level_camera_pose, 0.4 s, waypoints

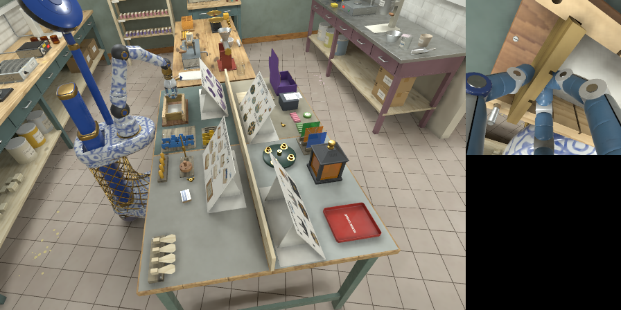R -494 1012 1684, 0 100 1, 14 1 -99, 5, tips 0 -18 146, 5 4 146, -6 5 145. Base. Camera 1095, -4 70 72, 100 6 0
R377753671500600501514501401005t500500500i500500500m500500500 B500500500

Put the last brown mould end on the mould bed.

R377758671500600501514501401002t500516492i483489487m516490489
